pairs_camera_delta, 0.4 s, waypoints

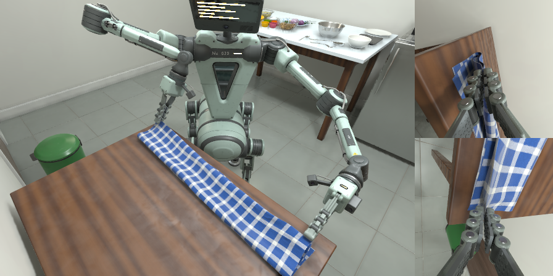R -182 -74 916, -43 84 33, -58 2 -81, 2. L 247 228 570, -71 58 -40, -13 -67 -73, 2. Camera 1339, 2 -77 -63

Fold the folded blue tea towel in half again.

R: position x=-7 y=-3 z=-5 rotation rx=-2.7 ry=-6.5 rz=+6.2 grip=+2 | L: position x=-1 y=-2 z=-4 rotation rx=-0.7 ry=-0.3 rz=+0.4 grip=-2
